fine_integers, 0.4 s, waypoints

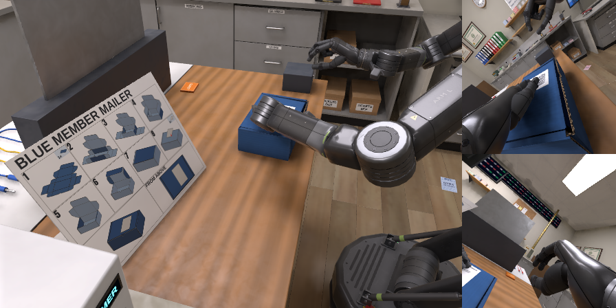R 495 3 193, 81 22 -54, 53 14 84, 16, tips 15 31 124, 24 62 125, 7 62 125, -10 40 66, -21 40 59. L 507 247 43, 14 -25 -96, -47 84 -28, 29, tips 55 -104 74, 26 -143 98, 4 -152 103, -18 -144 99, -40 -122 85. Base. Camera 91 1065 637, 46 -66 -59, -83 -56 0
49540,296,19252,14276,18590,10121,1560,1507,3140,12438,2385,6201,12513,666,6199,12493,-977,4011,6609,-2109,3952,5931,50700,24700,4304,-7726,29396,-4248,2884,5505,-10381,7428,2632,-14286,9769,377,-15244,10290,-1788,-14405,9887,-3963,-12232,8496,0,0,0

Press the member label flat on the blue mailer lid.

49430,313,19321,14267,18584,10123,1538,1519,3122,12437,2384,6131,12519,664,6205,12491,-983,4005,6586,-2085,3956,5938,47877,24013,3848,-7737,29440,-4130,2717,5503,-10380,7434,2633,-14286,9669,464,-15320,10248,-1775,-14529,9771,-3974,-12225,8492,-7,-2,1
